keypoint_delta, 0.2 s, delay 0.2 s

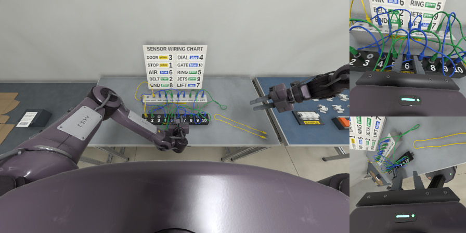R 381 457 321, -60 78 19, 63 61 -48, 28. L 20 631 348, 0 42 91, 100 0 0, 28. Base. Head 0 60. Camera 708, 0 87 49, 100 0 0

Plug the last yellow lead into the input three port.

R514505502536541467560522491 L468414502510503496510510497 B500500500 E499500
